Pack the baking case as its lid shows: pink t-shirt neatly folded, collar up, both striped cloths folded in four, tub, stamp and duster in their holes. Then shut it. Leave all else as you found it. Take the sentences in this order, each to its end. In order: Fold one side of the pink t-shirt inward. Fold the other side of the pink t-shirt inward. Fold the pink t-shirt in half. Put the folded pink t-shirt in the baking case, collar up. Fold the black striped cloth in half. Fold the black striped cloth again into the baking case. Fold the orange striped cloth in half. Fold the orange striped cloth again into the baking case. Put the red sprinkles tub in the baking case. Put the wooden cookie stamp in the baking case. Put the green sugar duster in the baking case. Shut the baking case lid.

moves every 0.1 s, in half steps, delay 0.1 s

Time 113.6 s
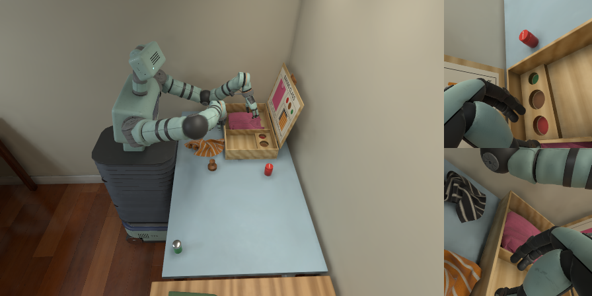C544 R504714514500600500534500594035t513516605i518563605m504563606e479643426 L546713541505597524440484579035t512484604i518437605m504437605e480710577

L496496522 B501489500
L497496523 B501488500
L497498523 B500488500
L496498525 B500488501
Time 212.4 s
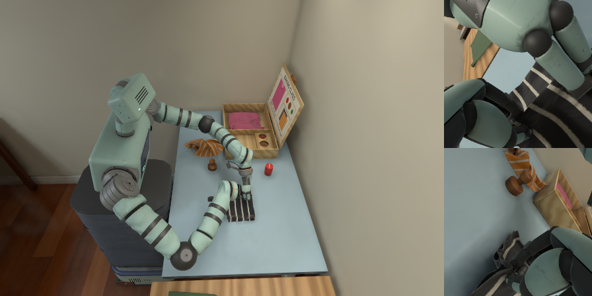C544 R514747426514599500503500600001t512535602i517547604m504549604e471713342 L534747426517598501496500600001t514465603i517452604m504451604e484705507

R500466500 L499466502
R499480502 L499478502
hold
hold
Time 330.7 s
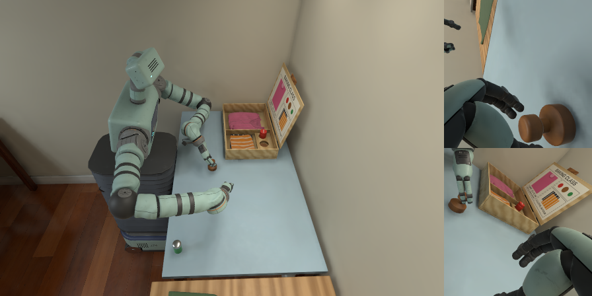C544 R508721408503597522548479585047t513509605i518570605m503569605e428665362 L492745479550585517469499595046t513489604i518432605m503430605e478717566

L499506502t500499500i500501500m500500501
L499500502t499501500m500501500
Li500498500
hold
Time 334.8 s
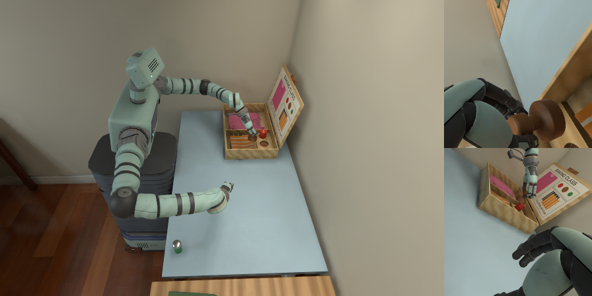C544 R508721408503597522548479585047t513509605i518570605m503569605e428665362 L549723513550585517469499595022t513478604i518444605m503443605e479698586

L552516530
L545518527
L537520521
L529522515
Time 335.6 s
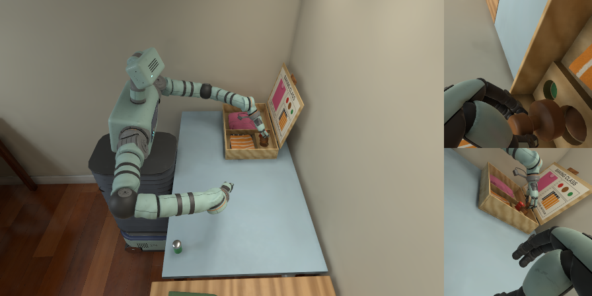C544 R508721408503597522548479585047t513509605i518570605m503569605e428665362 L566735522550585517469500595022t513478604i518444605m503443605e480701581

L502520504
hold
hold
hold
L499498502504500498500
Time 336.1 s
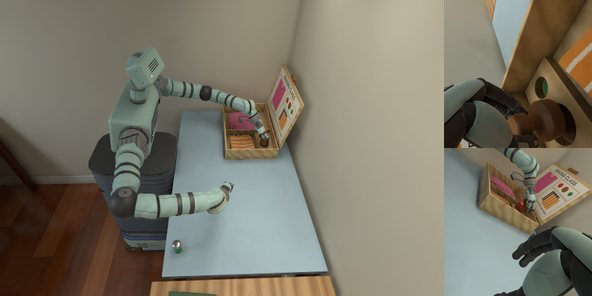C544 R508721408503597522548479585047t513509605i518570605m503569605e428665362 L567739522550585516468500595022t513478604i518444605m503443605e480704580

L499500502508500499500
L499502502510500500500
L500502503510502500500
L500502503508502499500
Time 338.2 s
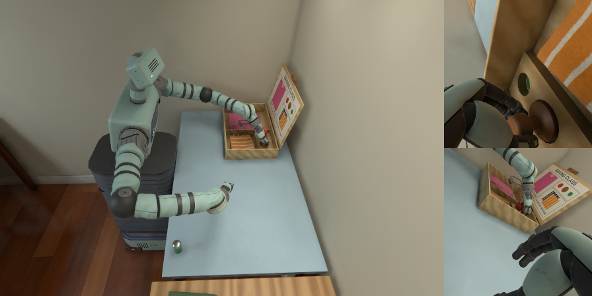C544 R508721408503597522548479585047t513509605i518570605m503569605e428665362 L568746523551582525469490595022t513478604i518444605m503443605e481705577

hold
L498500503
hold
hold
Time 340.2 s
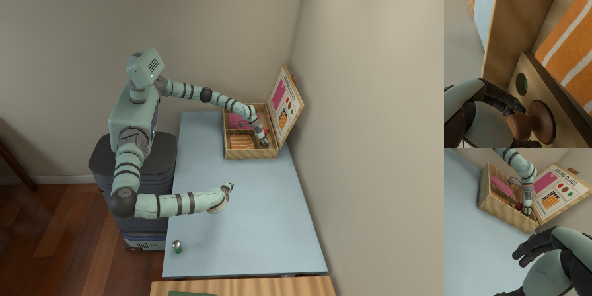C544 R508721408503597522548479585047t513509605i518570605m503569605e428665362 L568746523551582525469490595036t513485604i518436605m503436605e481705577

L497484500
L497484500
L497482500
L497478500
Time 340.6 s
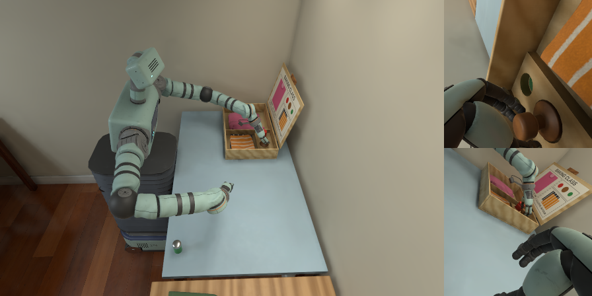C544 R508721408503597522548479585047t513509605i518570605m503569605e428665362 L568744522551582525469490595036t513485604i518436605m503436605e481704577

L499476502
L498474503
L496470502
L495468504498498499500t500501500i500499500
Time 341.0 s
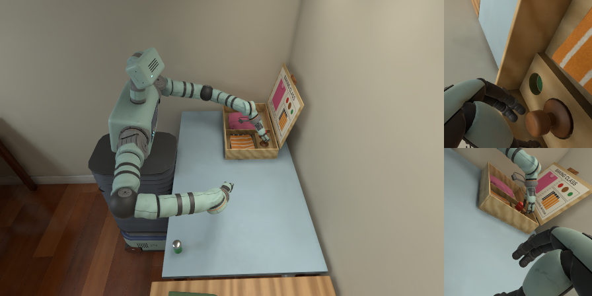C544 R508721408503597522548479585047t513509605i518570605m503569605e428665362 L567739522551582526469490594036t513485604i518436605m503436605e481702577

L495470504491494496500
L494470505485490493500t500502500i500498500m501499500
L494470508479484491500t500501500
L493472510474482491500t500502500m500498500
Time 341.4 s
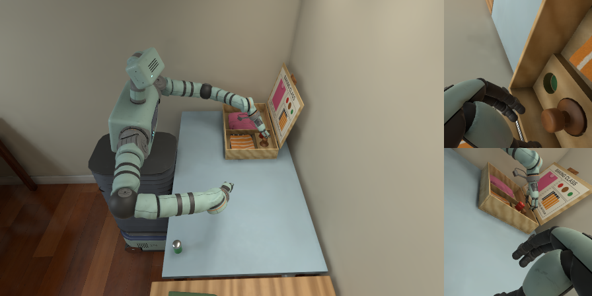C544 R508721408503597522548479585047t513509605i518570605m503569605e428665362 L567733523552582522463499593038t513486604i518435605m503435605e481701581

L491472511474482488500
L490472513474480488500t500502500i500499500m500498500
L492474514473480489500
L491472516473480489500t500502500i500498500
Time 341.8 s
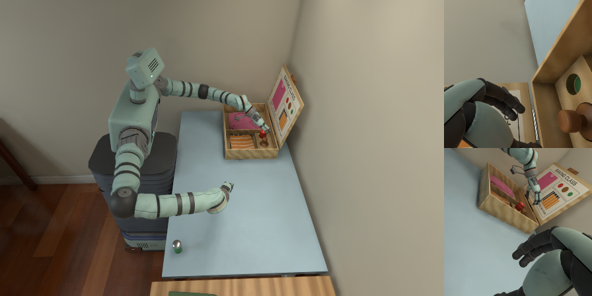C544 R508721408503597522548479585047t513509605i518570605m503569605e428665362 L565727525557581514450521584041t512488604i518434605m503433605e476706586

L491472516474480488500t500501500
L489472517474480488500t500502500i499498500m500499500
L488470519474480488500t500501500
L489468521476482489500t500502500i500498500m500498500
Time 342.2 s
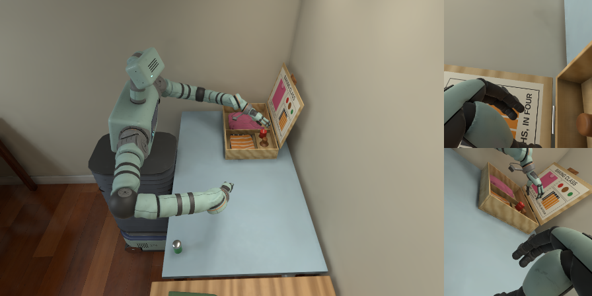C544 R508721408503597522548479585047t513509605i518570605m503569605e428665361 L564721528562578506441541569044t512489604i518432605m504433605e471712589

L489470524476482489500i500499500
L488470526476480489500i500499500
L487470530476482489500i500499500
L486470532476482489500t500501500m500499500
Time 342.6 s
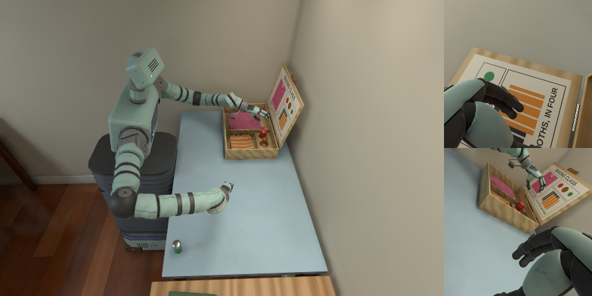C544 R508721408503597522548479585047t513509605i518570605m503569605e428665361 L562714533568573501436558551047t512491604i518431605m504431605e465720589

L486470532477482490500i500499500
L486470535479482489500t500502500i500499500m500498500
L486472535480484490500i500499500
L486474535482484491500i500499500
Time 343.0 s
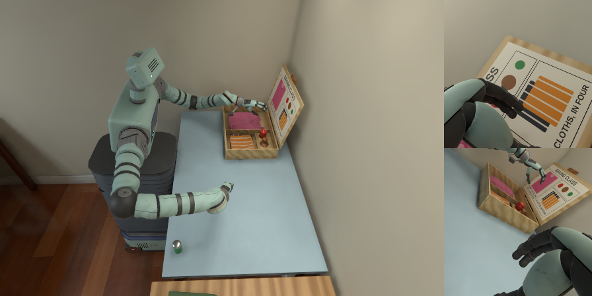C544 R508721408503597522548479585047t513509605i518570605m503569605e428665361 L559708540574568498436570531049t512492604i518430605m504430605e460727588

L486474535482484491500i500499500
L487476533482486491500i500499500
L488478531483488492500i500499500
L488476529485488493500t500501500i500499500m500499500
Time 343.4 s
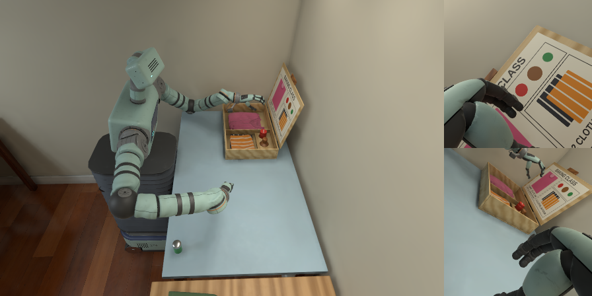C544 R508721408503597522548479585047t513509605i518570605m503569605e428665361 L556703547578563497438577514051t512492604i518429605m504429605e455733586

L488480526486488495500
L490482523489492494500
L493488515494494495500
hold
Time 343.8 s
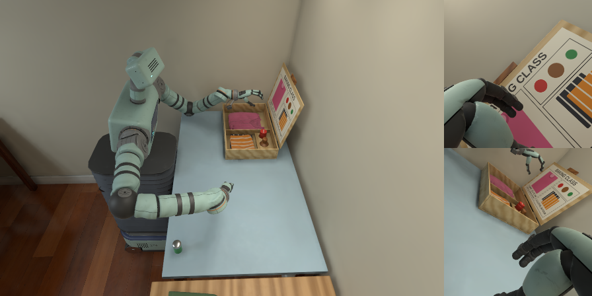C544 R508721408503597522548479585047t513509605i518570605m503569605e428665362 L555699552581559497441581502052t512493604i518428605m504428605e453736583

hold
hold
R492498491499506502500t500499500m500501500
R485500481497512500500i500501500e482480501
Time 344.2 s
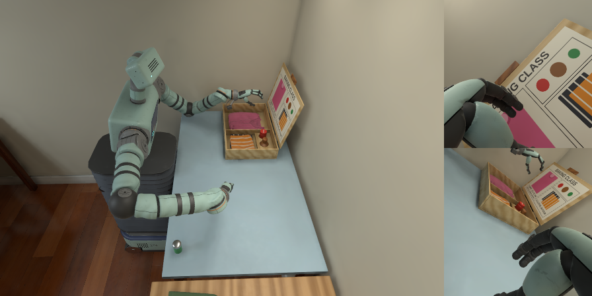C544 R508721408503597522549479585047t513509605i518570605m503569605e428665362 L555699553581559498441581501052t512493604i518428605m504428605e453736582

R480500477498514499500e474484501
R480500477498512499500t500499500e471496498
R479502479498514499500t500499500i500501500m500501500e471512495
R473502472498518499500
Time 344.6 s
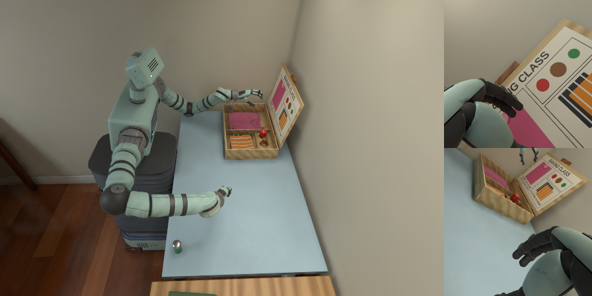C544 R505722403505598520557480580049t513508605i518570605m503570605e423661362 L554699553581559498441581501052t512493604i518428605m504428605e453736582

R468502466496522499500t500498500i500502500m500502500
R465502463496524499500i500501500
R464502462497524498500t500498500i500502500m500502500
R461504462496526499500i500501500
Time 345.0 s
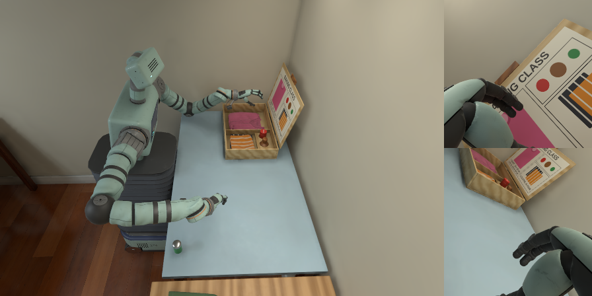C544 R498723394509598517570481569052t513507605i518572605m503572605e410670359 L554699553581559498441581501052t512493604i518428605m504428605e453736582

R460506464496528499500t500498500i500502500
R457508464496528499500t500499500i500501500
R457508464496528499500t500498500i500501500m500502500
R456508466496526499500t500499500i500501500e439520514
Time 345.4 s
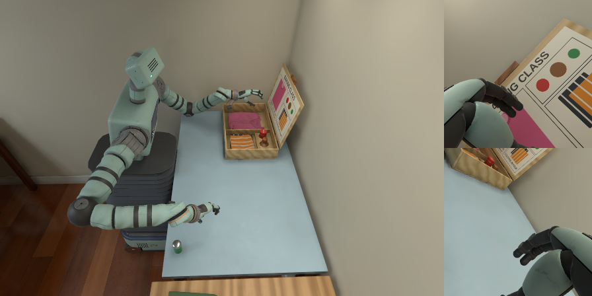C544 R489725385513598511583483553055t513506605i518573605m503573605e395675360 L555699553581559498441581501052t512493604i518428605m504428605e453736582

R454508468496528499500t500498500i500502500e441534518
R454508468497528500500e439540521
R453510469500526500500t500498500m500501500e443538525
R452510474500526500500e445538529
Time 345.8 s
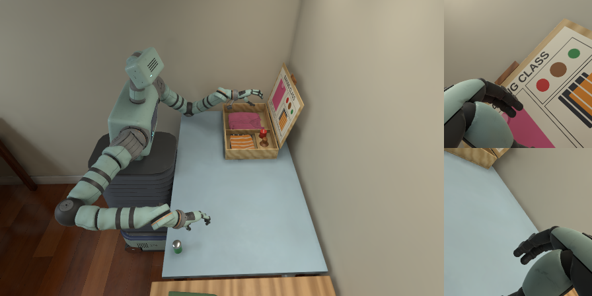C544 R480728377516599506592483534058t513504605i518575605m503574605e381682364 L555699553581559498441581501052t512493604i518428605m504428605e453736582

R454510475499526502500i500501500m500502500e450534529
R454510478499524502500t500499500e453532532
R455510480500522500500t500499500i500502500e456534534
R456510482500520500500e460522532
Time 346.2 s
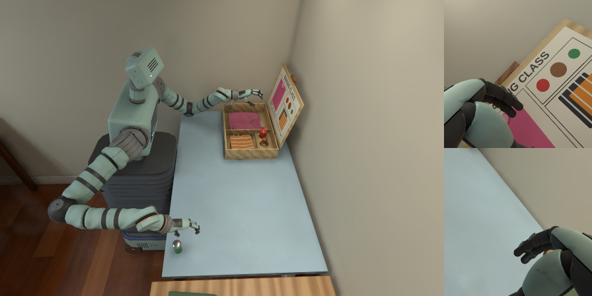C544 R470731371517599503597483516060t513503605i518576605m503576605e369690371 L555699553581559498441581501052t512493604i518428605m504428605e453736582

R462508484500518500500t500499500m500501500e465514529
R465506486500516500500t500499500e471524528
R472504491499514502500e479530527
R485502496
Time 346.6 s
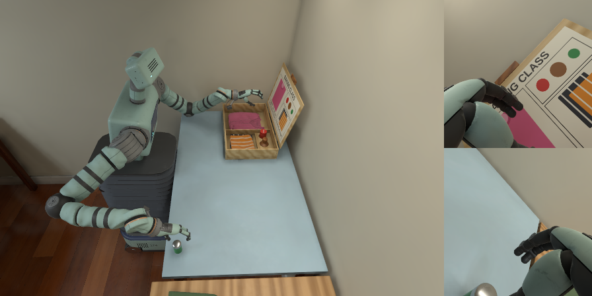C544 R462733367517599501598483502062t512502605i518577605m503577605e360695378 L555699553581559498441581501052t512493604i518428605m504428605e453736582

hold
hold
R499496502
hold
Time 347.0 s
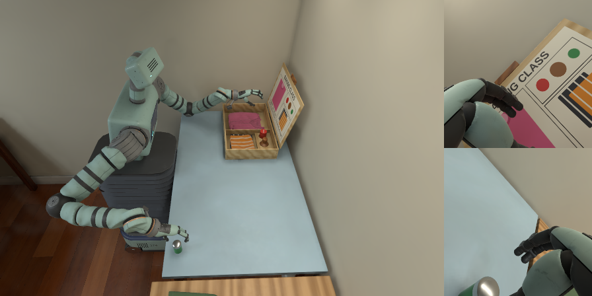C544 R461734367516599500599484501063t512502605i518577605m503577605e359697380 L555699553581559498441581501052t512493604i518428605m504428605e453736582

hold
R498496503
R499496504
hold
hold
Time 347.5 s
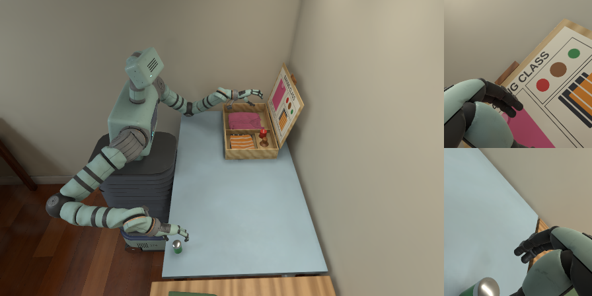C544 R461734367516599500599484501063t512502605i518577605m503577605e359697380 L555699553581559498441581501052t512493604i518428605m504428605e453736582

R496504502
R496512502t500501500i500499500m500499500
R499516502t500504500i500497500
R499518502t500501500i500498500m500498500
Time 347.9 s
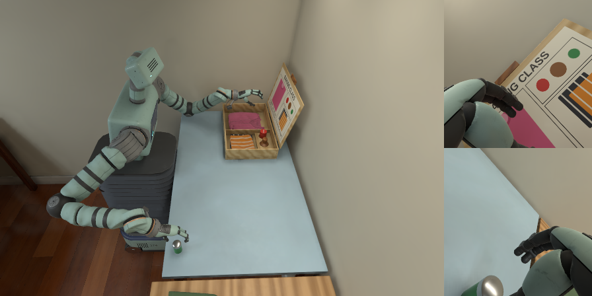C544 R461736367516599500599484501062t512502605i518577605m503577605e359698381 L554699553581559498441581501052t512493604i518428605m504428605e453736582

R496520502500500503500t500503500i500497500
R496522502t500508500i500494500m501496500
R499524502t500501500i500499500m501500500
R499524502t500505500i500496500m500497500
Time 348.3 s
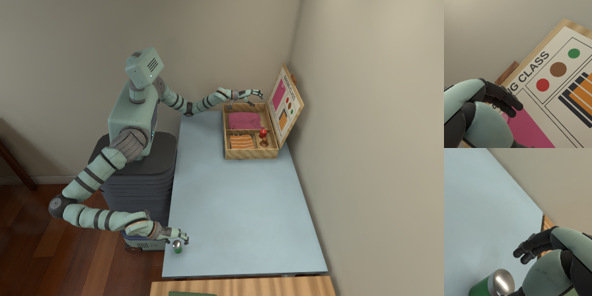C544 R460741367515599500599485501053t513507605i518572605m503574605e360701381 L555699553581559498441581501052t512493604i518428605m504428605e453736582

R499520502t500499500i499500500m500498500
R497520500t500503500i500497500m500498500
R497516500t500500499i500499500m500498500
R499512502499500502500t500503500i500497500
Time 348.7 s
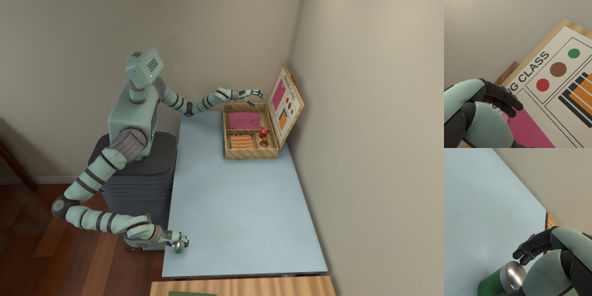C544 R460747367515599500599485501050t513509605i518570605m504572605e360704382 L555699553581559498441581501052t512493604i518428605m504428605e453736582

R499506502t500499500i500501500m500498500
Rt500499500i500501500
hold
hold
Rt500503500i500497500m500497500
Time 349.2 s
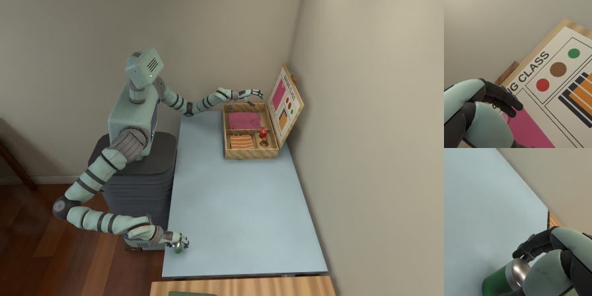C544 R461749367514599500599486501049t513508604i518570605m504570605e360705383 L555699553581559498441581501052t512493604i518428605m504428605e453736582

Rt500509500i500491500m500492500
Rt500512500i500488500m500488500
Rt500512500i500488500m500488500
Rt500502500i500498500m500499500
Rt500505499i500497499m500499499
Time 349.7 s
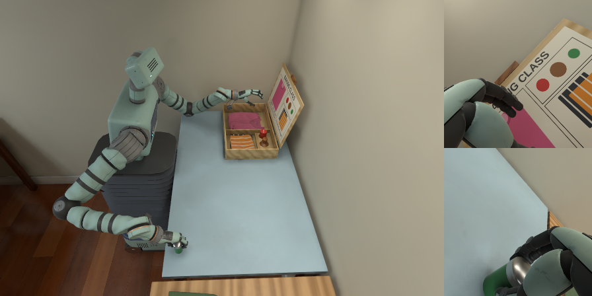C544 R461749367514599500599486501030t513517605i518560606m504560606e360705383 L555699553581559498441581501052t512493604i518428605m504428605e453736582

Rt501511497i500495498m500498498
Rt501513497i500493498m500496498
Rt501513497i499491498m500494499
hold
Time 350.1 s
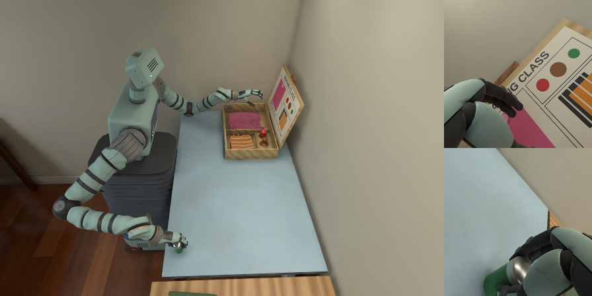C544 R461749367514599500599486501028t513519604i518560605m503561605e360705383 L555699553581559498441581501052t512493604i518428605m504428605e453736582

hold
hold
hold
hold
R499486502
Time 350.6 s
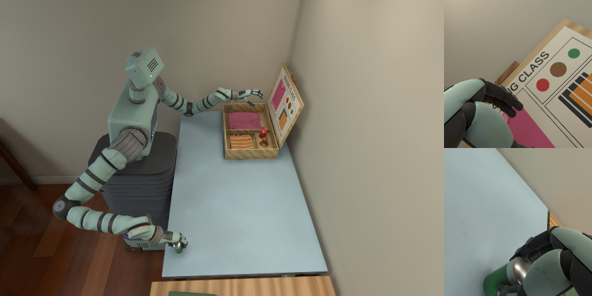C544 R461749367514599500599486501028t513519604i517559605m503560605e360705383 L555699553581559498441581501052t512493604i518428605m504428605e453736582

R502476501
R504474501
R504474501
R506478502
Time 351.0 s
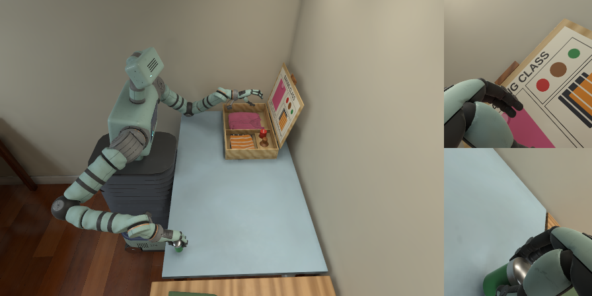C544 R461745367514599500599486501028t513519604i517559605m503560605e361703381 L555699553581559498441581501052t512493604i518428605m504428605e453736582

R510482500
R517484501501502498500e517504488
R525488504
R535490507500502500500
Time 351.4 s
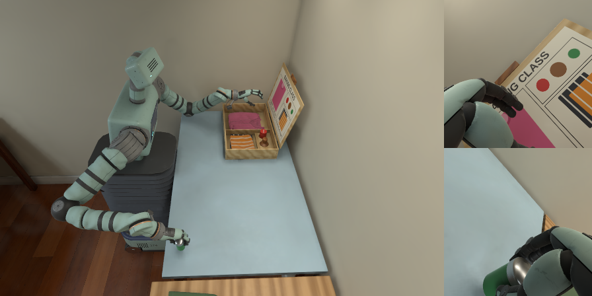C544 R464742367515599500599485500028t513519604i517559605m503560605e363702379 L554699553581559498441581501052t512493604i518428605m504428605e453736582

R546488510
R557488511
R563490513498502499500
R569492515
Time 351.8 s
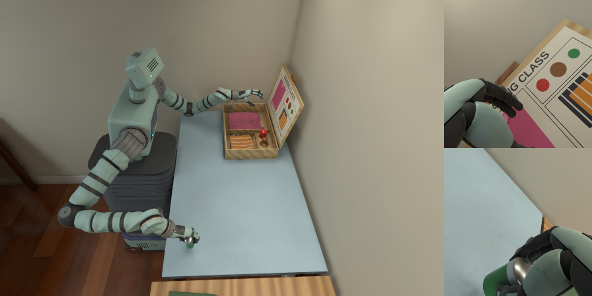C544 R474740369514599500599486499028t513519604i517559605m503560605e372702372 L555699553581559498441581501052t512493604i518428605m504428605e453736582

R575492517500502500500e580508468
R580490521t499513497
R583490523
R583490523500502497500
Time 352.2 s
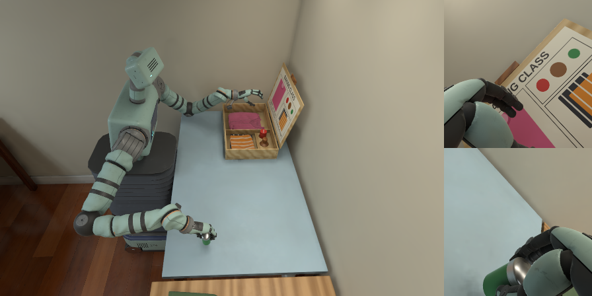C544 R491739373514599500599486498028t513519604i517559605m503560605e389703365 L555699553581559498441581501052t512493604i518428605m504428605e453736582

R582490525500504497500
R576488526 L498496503
R569488528e581508499
R563488533
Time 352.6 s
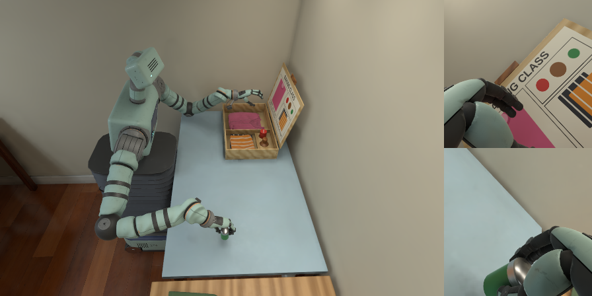C544 R510738378514599499599486496028t512519604i517559605m503560606e408702362 L555699553581559498441581501052t512493604i518428605m504428605e453736582

R559488538
R557486544500498500500
R555486553500496500500
R554486561
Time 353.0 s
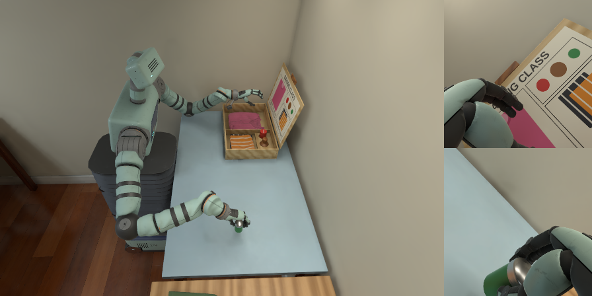C544 R524736386514599499599486496028t512519604i517559605m503560606e425704363 L555699553581559498441581501052t512493604i518428605m504428605e453736582

R553486569501496498500t502513497
R553484576501494498500
R550484579
R548484582500496500500
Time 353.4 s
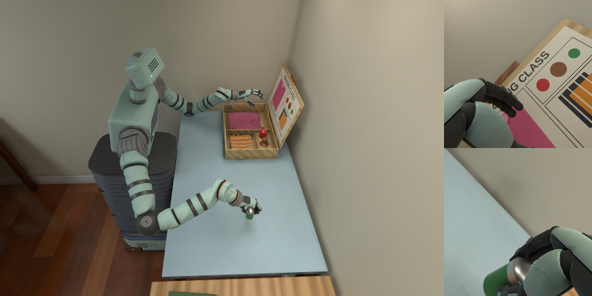C544 R537734400514599500599486499028t512519604i517559605m503560606e441707369 L555699553581559498441581501052t512493604i518428605m504428605e453736582

R546484585
R542484587500496497500
R536484581500496497500
R519490550
